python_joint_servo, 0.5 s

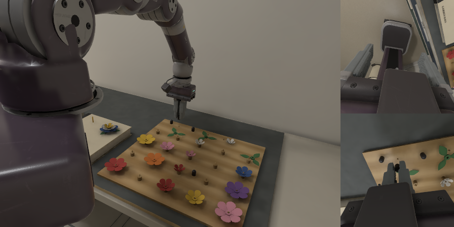R joints 46 73 12 50 0 44 4, 427 -570 72, 0 1 -100, -77 -63 -1, 11. L joints -29 19 11 120 0 31 29, 349 29 276, 0 0 -100, 0 -100 0, 94. Torso joints 840. Base. Camera -285 -218 469, 82 -36 -44, -39 -92 4
right.servo_j([0.807, 1.277, 0.215, 0.875, 0.008, 0.776, 0.072])
right.gripper.move(0.011)
left.servo_j([-0.504, 0.325, 0.190, 2.087, -0.001, 0.539, 0.505])
left.gripper.move(0.094)
torso.move(0.840)
base.move(0.000, 0.000, 0.000)

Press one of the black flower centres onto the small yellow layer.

right.servo_j([0.669, 0.930, 0.384, 1.229, 0.012, 0.605, 0.206])
right.gripper.move(0.000)
left.servo_j([-0.504, 0.326, 0.190, 2.086, -0.002, 0.540, 0.506])
